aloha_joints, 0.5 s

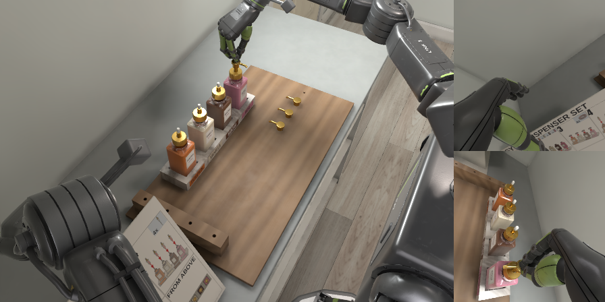R joints 95 48 -88 54 121 -75 -57, 597 -328 206, 1 2 -100, 49 87 2, 0, tips 15 41 125, 23 49 125, 7 49 125, -10 41 61, -22 40 56. L joints -13 125 36 95 112 -70 25, 466 355 411, 0 0 -100, -100 0 0, 96, tips 15 12 123, 21 -106 124, 4 -106 125, -13 -107 122, -28 -104 102. Torso joints 442. Base. Camera 158 455 920, 32 -54 -78, -86 -51 -1
[-0.224, 2.186, 0.624, 1.651, 1.950, -1.223, 0.443, 1.00, 0.015, 0.012, 0.123, 0.021, -0.106, 0.124, 0.004, -0.106, 0.125, -0.013, -0.107, 0.122, -0.028, -0.104, 0.102, 1.666, 0.838, -1.533, 0.942, 2.108, -1.314, -0.993, 0.00, 0.015, 0.041, 0.125, 0.023, 0.049, 0.125, 0.007, 0.049, 0.125, -0.010, 0.041, 0.061, -0.022, 0.040, 0.056, 0.442, 0.000, 0.000, 0.000]

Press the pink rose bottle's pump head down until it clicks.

[-0.218, 2.182, 0.622, 1.657, 1.947, -1.224, 0.446, 1.00, 0.015, 0.012, 0.123, 0.021, -0.106, 0.124, 0.004, -0.106, 0.125, -0.013, -0.107, 0.122, -0.028, -0.104, 0.102, 1.732, 0.870, -1.582, 1.014, 2.083, -1.279, -0.854, 0.00, 0.016, 0.050, 0.122, 0.023, 0.047, 0.124, 0.006, 0.046, 0.123, -0.010, 0.041, 0.061, -0.021, 0.039, 0.056, 0.443, 0.000, 0.000, 0.000]
